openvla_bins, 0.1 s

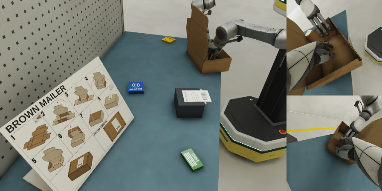R 379 -337 1443, 0 79 61, 18 60 -78, 31, tips 27 92 111, 34 136 121, 6 142 130, -22 137 122. L 391 -174 1253, 3 88 47, 23 45 -86, 34, tips 26 -88 116, 33 -133 123, 6 -143 130, -22 -135 124. Base. Camera 1540, 0 -77 -63

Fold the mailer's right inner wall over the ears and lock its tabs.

128 127 128 129 128 128 37 128 128 128 128 128 128 128 129 127 128 129 128 128 128 128 128 128 128 75 128 128 128 128 128 128 128 128 128 128 128 128 128 128 128
